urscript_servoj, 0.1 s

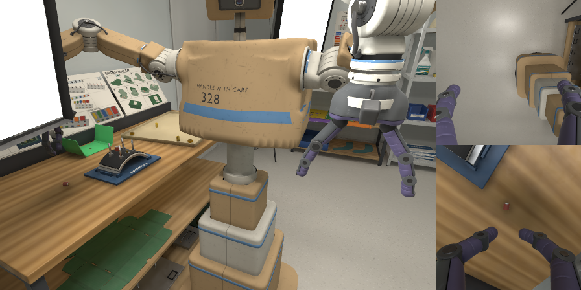R joints -26 116 9 96 -66 18 75, 316 -566 152, 2 -4 -100, 83 56 -1, 27, tips 0 -22 146, 0 22 146. L joints 144 35 -134 100 -75 39 -126, 388 332 286, 0 0 -100, 0 -100 0, 126, tips 0 75 146, 0 -74 147. Torso joints 500. Base. Camera 787 296 485, -83 -41 -38, -44 90 -2
servoj([-0.4588, 2.0304, 0.1585, 1.6768, -1.1589, 0.3197, 1.3141]) # right
rq_move(200) # right
set_thumb([0.000, -0.022, 0.146]) # right
set_index([0.000, 0.022, 0.146]) # right
servoj([2.5093, 0.6092, -2.3317, 1.7498, -1.3040, 0.6754, -2.1950]) # left
rq_move(0) # left
set_thumb([0.000, 0.075, 0.146]) # left
set_index([0.000, -0.074, 0.147]) # left
set_torso([0.500])
set_base([0.000, 0.000, 0.0000])

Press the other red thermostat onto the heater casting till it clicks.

servoj([-0.4727, 1.9625, 0.1415, 1.8363, -1.1060, 0.0675, 1.4561]) # right
rq_move(199) # right
